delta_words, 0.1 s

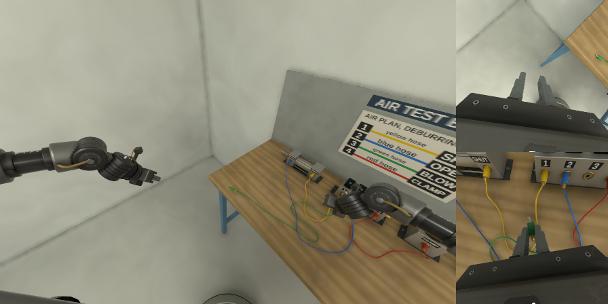R 476 648 365, 26 85 46, 87 0 -49, 13. L -333 548 444, 15 87 47, 95 0 -30, 26. Base. Camera 736, 0 66 75, 100 0 0

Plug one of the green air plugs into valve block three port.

R right 61 down 7 near 24 cw 12 close 13 L right 0 B500500500
